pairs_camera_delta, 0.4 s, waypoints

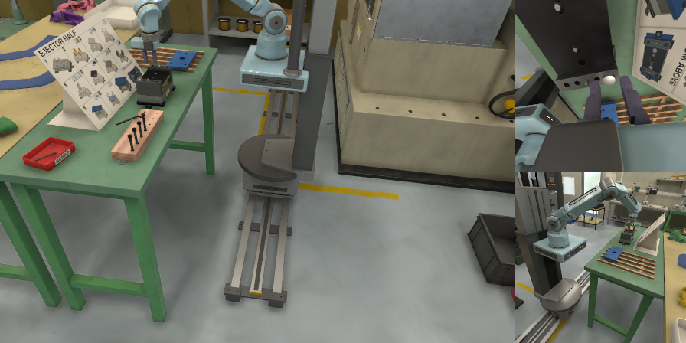R -424 -454 1562, -5 78 63, -99 -12 7, 26. Base. Camera 1597, 4 -77 -63

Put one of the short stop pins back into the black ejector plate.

position x=-4 y=+8 z=+6 rotation rx=+0.0 ry=-0.1 rz=+0.0 grip=-26
